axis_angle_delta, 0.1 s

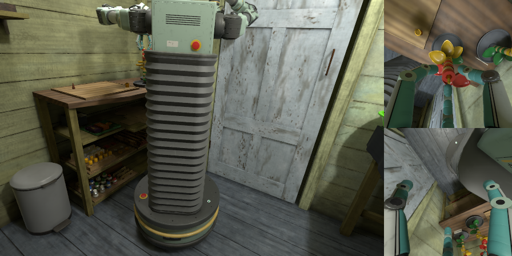R 239 -138 1171, 0 0 -100, 0 100 0, 142, tips 0 -82 147, 71 41 147, -71 41 147. L 512 330 1071, 1 1 -100, 87 50 2, 45, tips 0 31 147, 26 -15 146, -27 -16 146. Base. Camera -1017 -82 1117, 92 1 -39, 4 -100 6

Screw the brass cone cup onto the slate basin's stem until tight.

right position: 0.0 0.0 0.0; index: 0.0 0.0 0.0
left position: -0.4 0.2 2.8; gripper: 4.6; thumb: 0.0 0.0 0.0; index: 0.0 0.0 0.0; middle: -0.1 0.0 0.0
base: 0.0 0.0 0.0
